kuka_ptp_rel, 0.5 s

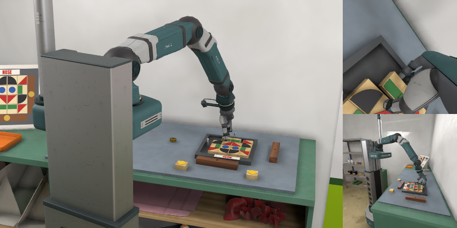R joints 7 73 68 18 -26, 692 -79 50, -25 -24 -94, 92 24 -31, 32, tips 16 17 124, 16 83 126, 6 45 64. Torso joints 810. Base. Camera -1081 -833 821, 82 47 -33, 51 -86 2

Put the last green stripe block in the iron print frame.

PTP_REL {A1 0.03, A2 -0.10, A3 0.31, A4 -0.22, A5 -0.03}
GRIP(29.0)
SET_index({index_x -0.5, index_y -2.8, index_z -0.2})
